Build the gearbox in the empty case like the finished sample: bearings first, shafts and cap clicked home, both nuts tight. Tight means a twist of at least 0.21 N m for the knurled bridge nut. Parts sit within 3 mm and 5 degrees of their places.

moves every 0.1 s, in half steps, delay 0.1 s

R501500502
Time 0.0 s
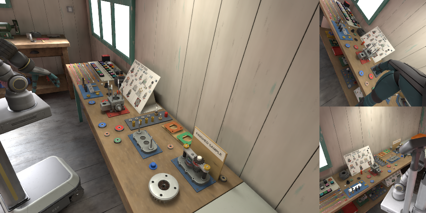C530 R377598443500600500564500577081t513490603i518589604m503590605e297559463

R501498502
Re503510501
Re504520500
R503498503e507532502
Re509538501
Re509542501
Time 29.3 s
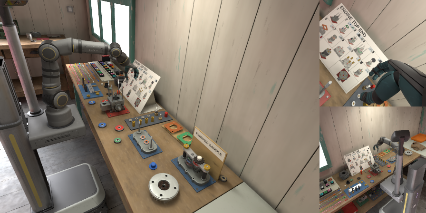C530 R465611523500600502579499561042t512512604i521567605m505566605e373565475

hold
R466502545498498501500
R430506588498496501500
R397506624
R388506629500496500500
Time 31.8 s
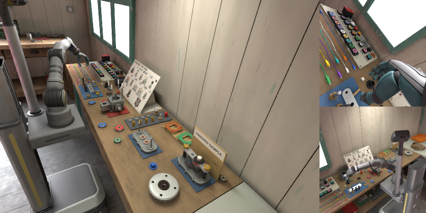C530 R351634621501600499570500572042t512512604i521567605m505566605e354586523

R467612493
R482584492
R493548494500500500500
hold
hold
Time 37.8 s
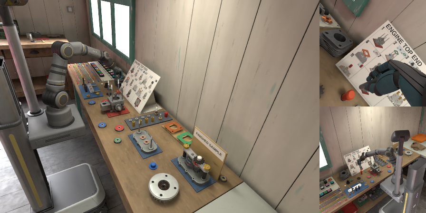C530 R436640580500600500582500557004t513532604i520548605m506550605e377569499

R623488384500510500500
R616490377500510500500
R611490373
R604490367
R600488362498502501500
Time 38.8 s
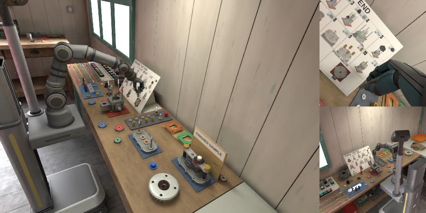C530 R477636525499600500585501552004t513532604i520548605m506550605e384567485

R563490342
R556490342
R553492339
R549502339
R545516340
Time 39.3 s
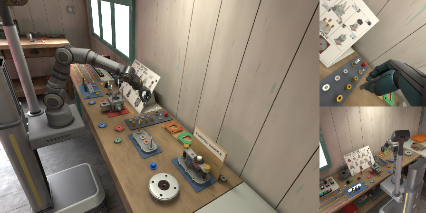C530 R489634491500600500586500552004t513532604i520548605m505549605e391569479

R533544349
R521572362
R500598387
R487606413
R479596444
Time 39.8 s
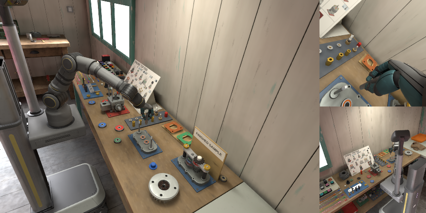C530 R493647461500600500585500552004t513532604i520548605m505549605e402575470

R484576468
R491546486
hold
hold
hold
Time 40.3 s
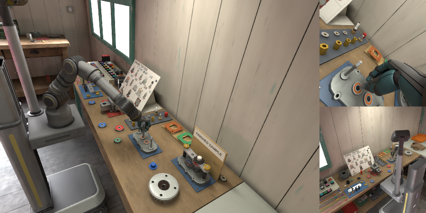C530 R491659455500600500585500552004t513532604i520548605m505549605e405578466

hold
hold
hold
R499498503
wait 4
R500502500502500499500
R498508501
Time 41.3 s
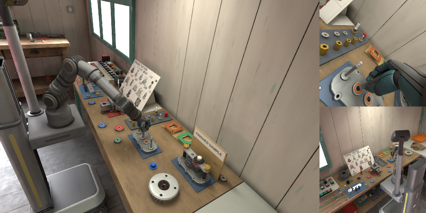C530 R491659455500600499585500552004t513532604i520548605m505549605e405578466

R497512499503500497500
R496514500505500496500
R497514499
R498514501
hold
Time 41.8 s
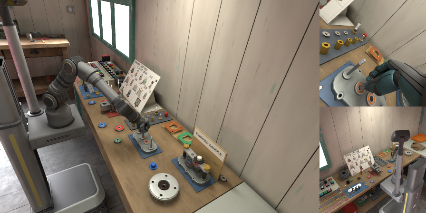C530 R490662455502600502585497552004t513532604i520548605m505549605e405578465

hold
R500500500
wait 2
R500508500
R500514500
R500514500
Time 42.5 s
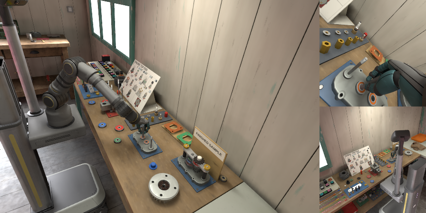C530 R490663455502600502585497552004t513532604i520548605m505549605e405578464

hold
R501502502
hold
hold
hold
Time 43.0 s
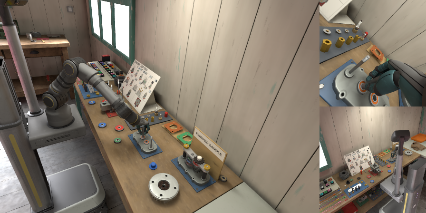C530 R490665455502600502585497552004t513532604i520548605m505549605e406579464

Rt499506498m500496498
Rt500502500i500499500m500499500
Rt500499500i500501500m500501500
Rt500499500i500502500m500501500
Rt500498500i500502500m500502500
Rt500498500i500503500m500503500
Rt500493500i500506500m500506500
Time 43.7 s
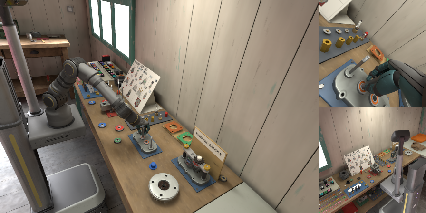C530 R490665455502600502585497552008t513530605i520550605m505552605e406579464

Rt500492500i500506500m500506500
Rm500503500
hold
R500498500
R500494500
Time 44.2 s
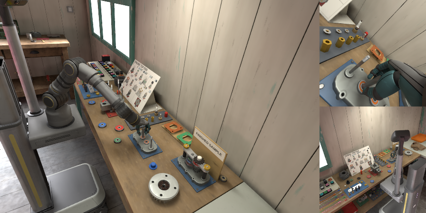C530 R490665455502600502585497552022t513522605i520556605m505557605e406579464

R500488500
R500478500
R500468500
R502454499498500501500
R503446501497500503500
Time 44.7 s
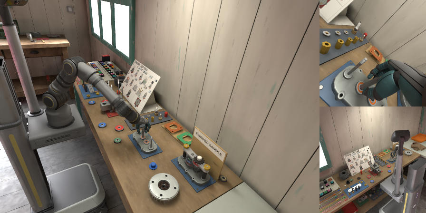C530 R490661455502600502585497552022t513522605i520557605m505557605e404577465

R505446502
R505454502498500505500
R504470500
R503486501
hold
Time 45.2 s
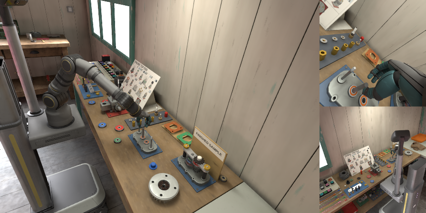C530 R490651455500600501585500552022t513522605i520557605m505557605e403576467

hold
Rt500504500i500499501m500498501
Rt500506500i500496501m500496501
Rt500506500m500495500
Rt500506500i500493500m500494500
Rt500505500i500493500m500494500
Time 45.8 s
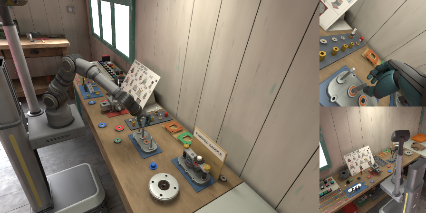C530 R491651455500600501585500552013t513527605i520553606m505553606e403576467

Rt500505500i499493500m500494500
Rt500505499i499493499m500494499
Rt500506499i500494499m500494499
Rt500503499i500497499m500498499
R500504500t500506498i499497499m500498499
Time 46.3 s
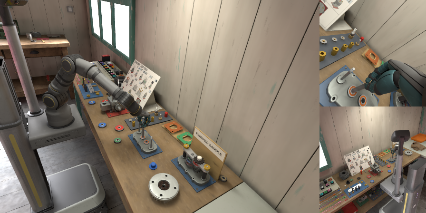C530 R491651455500600501585500552000t513535604i520544605m505544605e403576467

R500508500t501510496i498495498m500496498
R503514501
R503514501t500502500i500498500m501500500
R503514501t500501500m500501500
R500514500i500498499
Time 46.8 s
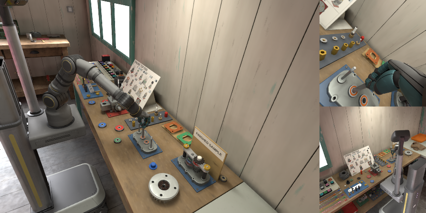C530 R491653455500600501586500552000t513536604i520543606m505543604e403577466

R500518500t500505498i499497498m500499500
R501522502500498500500
R501526502i499497499
R501532502e510508505
R501534502e510508505
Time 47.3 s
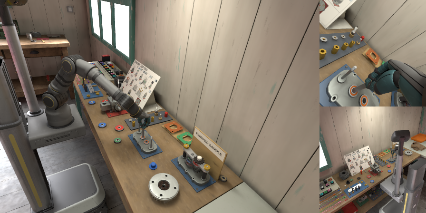C530 R491654455501600500585499552000t513536604i520543605m505543604e404577466

R501540502499500503500
R504502500500500500500
R502502499501500502500
hold
hold
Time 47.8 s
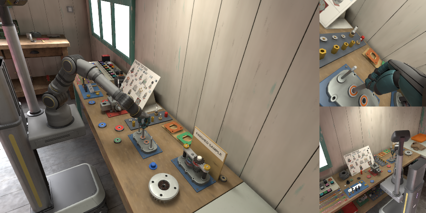C530 R491654455501600500585499552000t513536604i520542605m505542604e404577467

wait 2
R498492501501500502500
R500478504t500502499i500500499m500502500
R508450522t500494501i501508501m500508501
R515428546t500486501i501514501m500513501
R509420586t500485501i500514500m500513501
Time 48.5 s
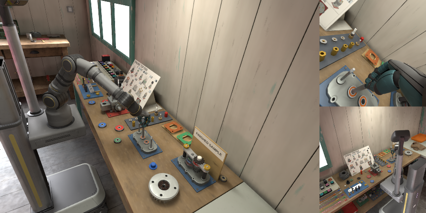C530 R491649457500600501585500552000t513534604i520546605m506547605e402575469

R493428618
R477450645
R466470656
R461488660
R457496659
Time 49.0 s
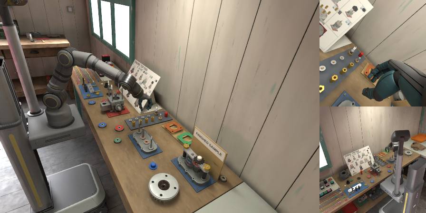C530 R490637481500600500585500552024t513521605i520558605m506558605e394570476

R453502659
R448502658
R443504656
R438502653
R433502651
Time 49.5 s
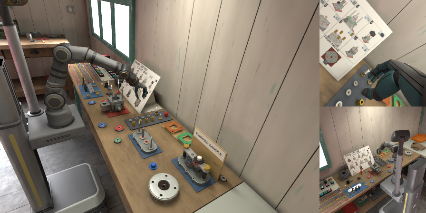C530 R480637515500600500585500552025t513521605i520558605m506558605e386568482

R427502647
R418502642
R411502638
R402502633
R396504627
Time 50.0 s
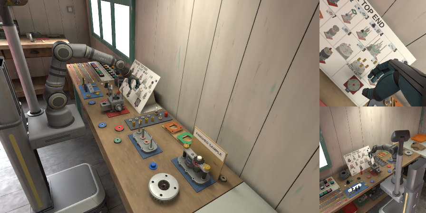C530 R464638546500600500585500552025t513521605i520558605m506558605e381567488

R387504619
R381504611
R374502603
R369502596
R363502590
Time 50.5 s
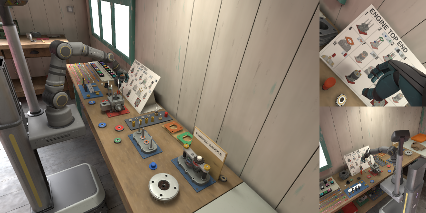C530 R440638572500600500585500552025t513521605i520558605m506558605e377568494

R358502583
R355502575
R351502571
R349502565
R347504559
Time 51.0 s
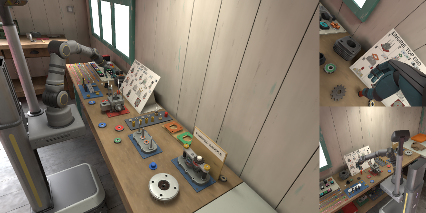C530 R410639591500600500585500552025t513521605i520558605m506558605e371570501

R348502555
R346504551
R345506549
R347512547
R355522539
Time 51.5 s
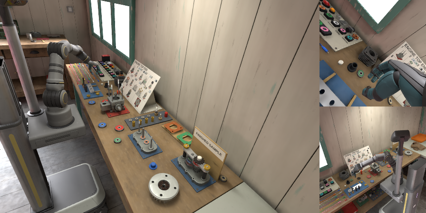C530 R376640604500600500585500552025t513521605i520558605m506558605e363575511

R371534531
R407544520
R445544512
R476530505
hold
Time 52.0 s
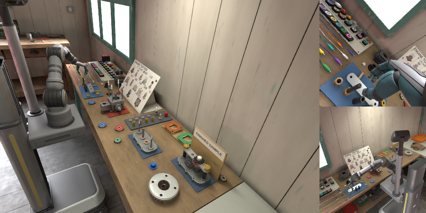C530 R351648611500600500585500552025t513521605i520558605m506558605e353585521

R500504500
hold
hold
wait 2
R503498497
R505498496
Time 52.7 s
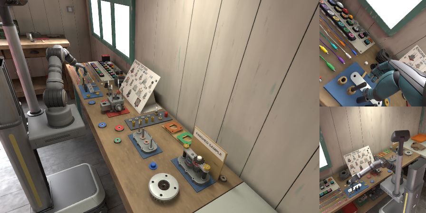C530 R350649611500600500585500552025t513521605i520558605m506558605e353585521

hold
hold
hold
R506514504
R509532507498500501500
R510566509
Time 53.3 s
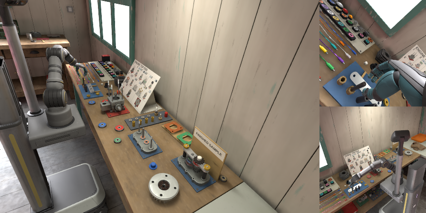C530 R350649611500600500585500552025t513521605i520558605m506558605e353584521

R506590504
R504592500
R501574497
R502544499
hold
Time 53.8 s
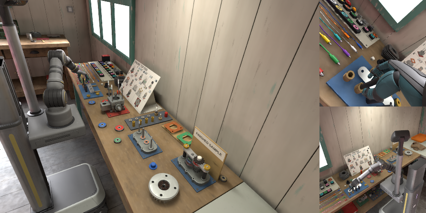C530 R352666612500600499585500552025t513521605i520558605m506558605e352590526

R502504499
hold
hold
Rt500504500i500498500m500497500
Rt500506500i500496500m500495500
Ri500496500m500495500
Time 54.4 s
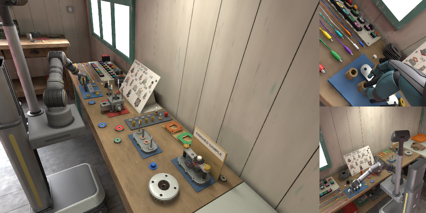C530 R352668612500600499585500552020t513524605i520557605m506556605e352591526

Rt500505500i500495500m500494500
Rt500505500i500495500m500494500
Ri500495500m500494500
Rt500505500i500495500m500494500
Rt499500500i500495500m500499500
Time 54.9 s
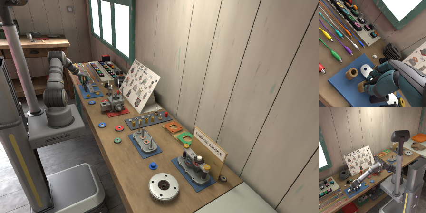C530 R352668612500600499585500552007t513529605i520549605m506548606e352591526

Ri500495500m500500499
Rt500504499i499499500m500497499
Rt501510497i499499499m499494498
hold
R502498499i499498499
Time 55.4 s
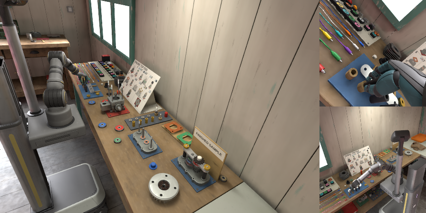C530 R351668612500600499585500552005t513530605i520548606m505547606e352591526

R502488499i499497499
R502476499i499496499
R502460499t500507498
R509446496
R545434490
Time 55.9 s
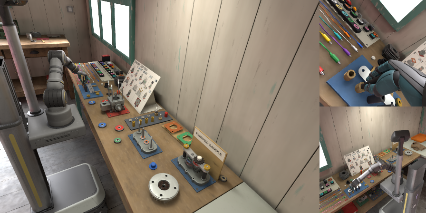C530 R352664612500600499585500552004t513530605i520548606m505547606e352590526

R590430477t500509497i499496498
R629440462t500510497i499495498m500495498
R648454451
R656468444
R659474439
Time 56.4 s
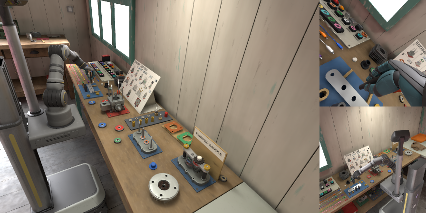C530 R373652605500600500585500552004t513531605i520548605m505546606e360579517

R660478436
R658478432
R657478429
R654476427
R650478422
